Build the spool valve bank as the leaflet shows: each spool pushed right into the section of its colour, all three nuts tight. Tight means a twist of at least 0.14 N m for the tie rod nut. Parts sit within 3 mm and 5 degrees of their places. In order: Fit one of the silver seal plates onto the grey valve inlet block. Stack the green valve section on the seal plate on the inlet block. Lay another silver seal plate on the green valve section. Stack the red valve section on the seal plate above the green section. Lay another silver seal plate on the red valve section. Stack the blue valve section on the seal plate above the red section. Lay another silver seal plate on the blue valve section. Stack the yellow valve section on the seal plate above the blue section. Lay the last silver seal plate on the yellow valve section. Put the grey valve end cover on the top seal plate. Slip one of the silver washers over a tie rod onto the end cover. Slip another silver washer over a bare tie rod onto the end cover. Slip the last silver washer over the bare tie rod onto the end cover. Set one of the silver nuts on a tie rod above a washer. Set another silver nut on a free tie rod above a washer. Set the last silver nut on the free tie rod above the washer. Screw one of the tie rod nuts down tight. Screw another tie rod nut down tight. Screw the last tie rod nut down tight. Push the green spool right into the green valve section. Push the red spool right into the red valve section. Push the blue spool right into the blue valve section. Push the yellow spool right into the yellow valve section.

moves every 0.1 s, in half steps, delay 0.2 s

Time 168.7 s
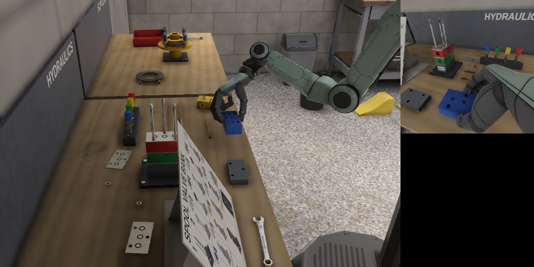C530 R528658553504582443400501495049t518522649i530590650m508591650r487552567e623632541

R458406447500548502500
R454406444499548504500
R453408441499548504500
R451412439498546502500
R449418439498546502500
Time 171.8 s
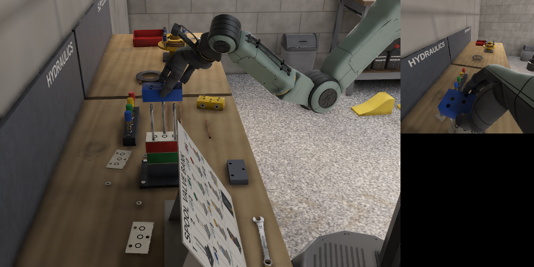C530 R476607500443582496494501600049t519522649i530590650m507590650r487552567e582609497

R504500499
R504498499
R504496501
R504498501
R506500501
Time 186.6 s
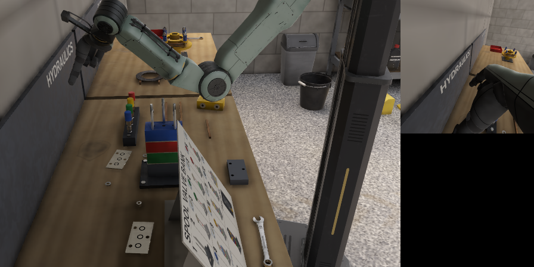C530 R409605524450586496491499600082t519488648i520625648m508553590r487549580e509610517

hold
hold
hold
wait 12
R508518500500488500500t500507501i499492502
R517540497500474500500t500510501i499488502
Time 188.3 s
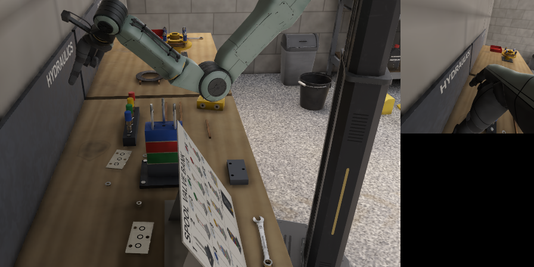C530 R409605524450586496491499600082t519488648i520625648m508553590r487549580e509610517

R525566497500460500500t500512501i499487501
R533584497498448500500t500511500i500489500
R539594498498440500500t500511500i500490500
R542598496500438500500t500510499i500490496
R544600497500438500500t500509495i500490490
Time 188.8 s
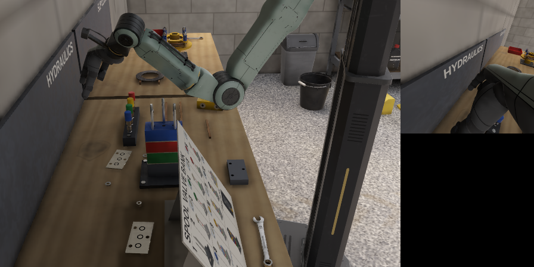C530 R414619522453587482463499593061t519501649i519609650m508553590r487549580e523622525

R542600496498438500500t501510488i500494492
R539596498498440502500t501506491i501496492
R537596499498442502500t500501496i501497494
R531596500498444500500t500502496i501499497
R524594501500448500500t500505496i500498501m500500499r500500499
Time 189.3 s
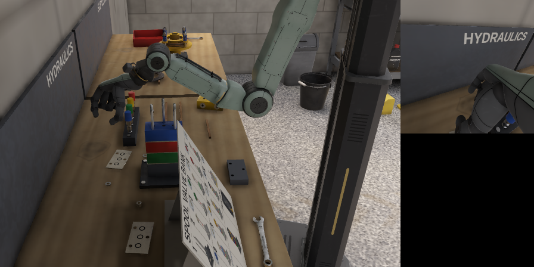C530 R426646520472587459418500557037t520517639i520595640m508553590r487549580e548634537

R516586501500458500500t500502496i500500499r500500501
R508572502498472500500r500500501
R502544500498486500500
hold
hold
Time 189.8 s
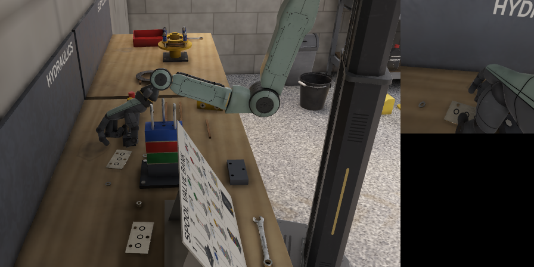C530 R433668520491587451402500519033t520520635i521592637m508553589r487548580e553635541

R502520500
R502540500502500500500
R500546500
R500540500
R500530500
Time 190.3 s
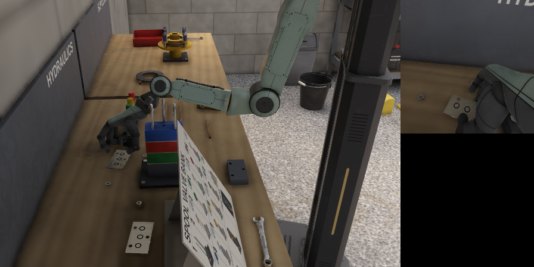C530 R433676520493587451401500515034t520519634i521593636m508553589r487549580e554635541

R500516500
R502512500r500500499
hold
hold
R500510500500502500500t500503495i501497495
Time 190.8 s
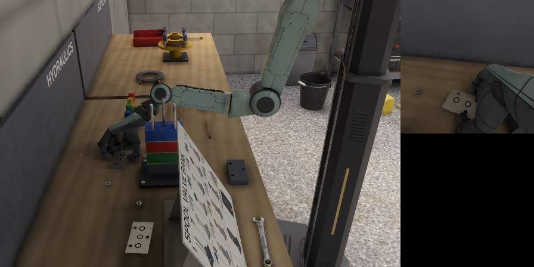C530 R433681520492587451401500515034t522520634i521593635m508553589r487549580e554635541

Rt500505495i501495495
Rt500505496
R500502500t500502500i500501500
Rt499507501i501492498m500500499r500500499
Rt500516498i503482495m500500496r500500496
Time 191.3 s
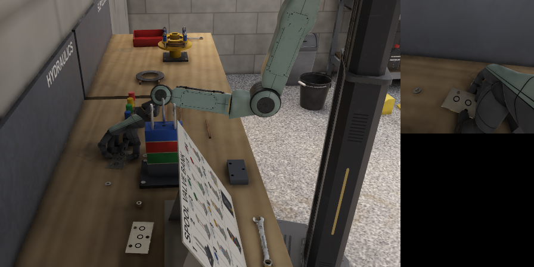C530 R433683520492587451401500516030t523523630i522590631m508553589r487549579e554635541

Rt500524494i504475490
Ri504476490m500500496r500500496
Rm500500496r500500497
Rt500525492m500500496r500500497
Rm500500496r500501497
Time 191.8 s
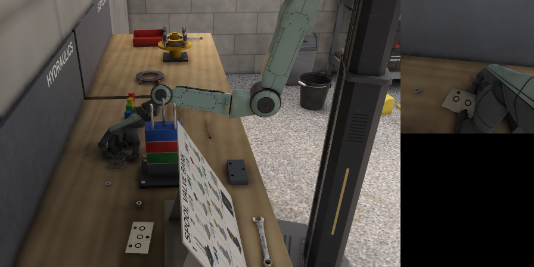C530 R433682520492587451401500516030t523523631i522590631m508553585r487549575e554635541

hold
R500500498m500500497r500501497
R500492498m500500497r500501497
R500476500
R500456500m500501498r500501498
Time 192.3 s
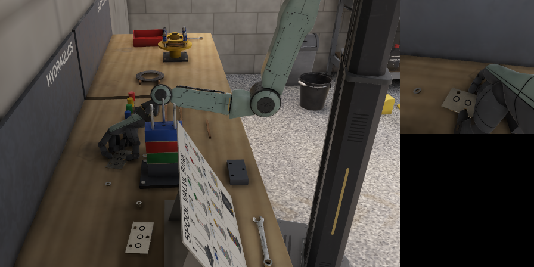C530 R433682520492587451401500516030t523523631i522590631m508553579r487550571e554635541

R500434500
R502410500
R503394505
R508388510
R512386511
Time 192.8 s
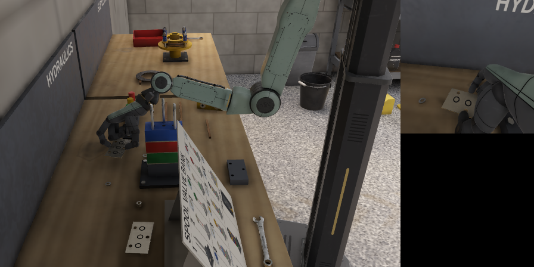C530 R434668520491587451401499516030t521523632i522590631m508554576r487551568e554635541

R514384513
R513388515
R514396513
R510412510
R507432507
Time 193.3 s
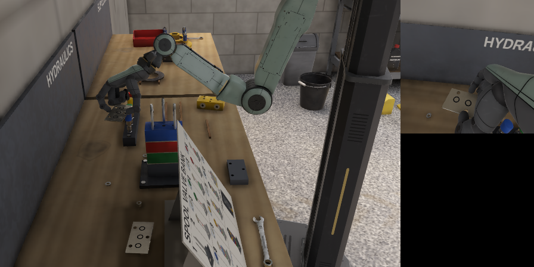C530 R437637523491587451401499517030t521523632i522590631m508554576r487551568e546633543

R503458505
R502482502
Rt503525491m500500499r500501500
hold
hold
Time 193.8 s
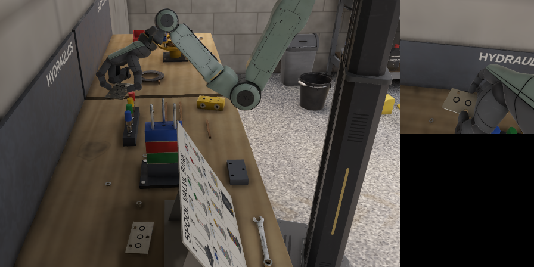C530 R438622525492587451401500516030t521523632i522590631m508554576r487551568e538631544

R500496500
R500482500e498482500
R500464500e498464500
R500454500e496456501
R502452500e494458501
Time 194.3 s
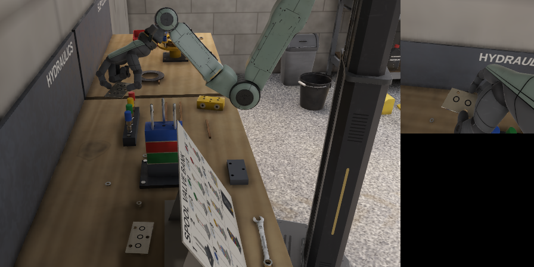C530 R438620525492587451401500516030t522523632i522590631m508554575r487552568e538629544

R500456500e496460501
R500464500e502462500
R500478500e508468500
hold
hold
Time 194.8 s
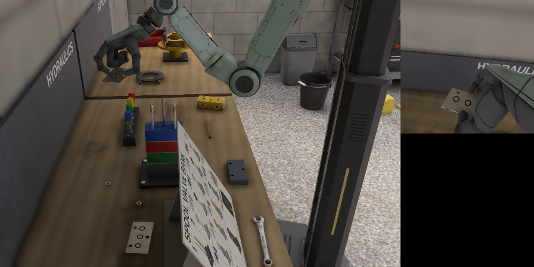C530 R438608525492587451401500516030t522523632i522590631m508554575r487552568e537618545

hold
hold
hold
B497500504
B490500514
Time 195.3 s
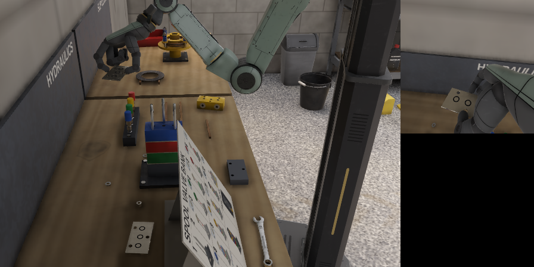C530 R438607525492587451401500516030t522523632i522590631m508554575r487552568e538616544

B480499529
R505496495 B471499542
R508496494i503477491 B465498549
B463498552
R502498501 B465499548
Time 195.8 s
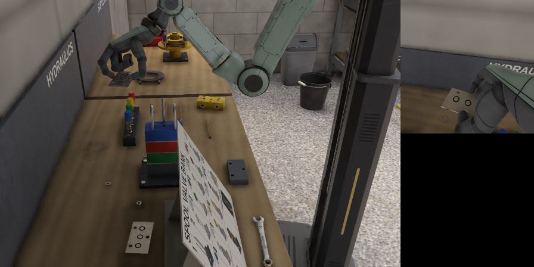C530 R447607511496587450400500508030t522523632i522590631m508554575r487552568e545616538

B472499539
B481499528
R495502502 B491500513
R494502504 B495500497
B492500483
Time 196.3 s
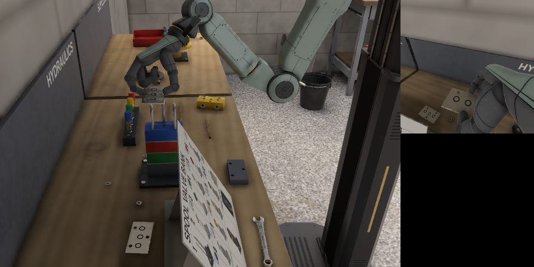C530 R471607484504587450400499492030t523523632i522590631m508554575r487552568e562616527

B485500469
R507494503 B479501458
R507494503 B475501449
B472501445
B471501444
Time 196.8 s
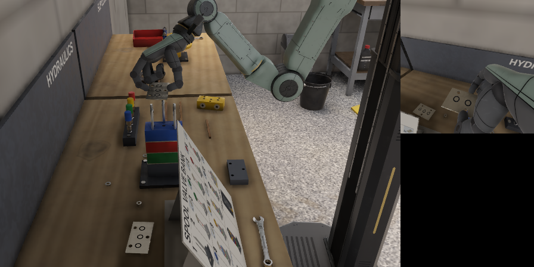C530 R473607496500587450400500499030t523523632i522590631m508554575r487552568e568616532

B472501446
B475501451
B480501460
B486500472
B492500486
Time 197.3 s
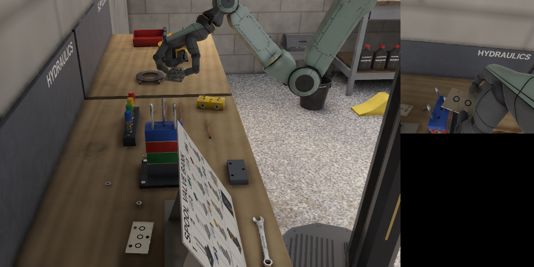C530 R484607525490587451402500520030t523523632i522590631m508554575r487552568e585616541

R496502498
hold
hold
hold
hold
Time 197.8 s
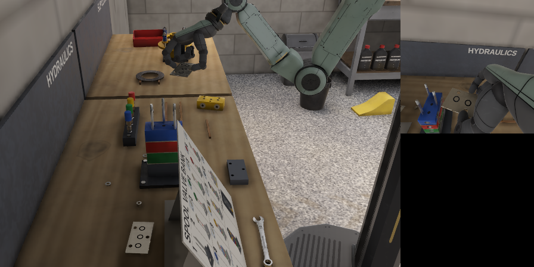C530 R488607533487587452403500525030t523523632i522590631m508554575r487552568e589616543

R504514498500488500500 B500500500
R508536497500476500500
R514560498498462498500
R521578496498452498500
R525590495498446500500
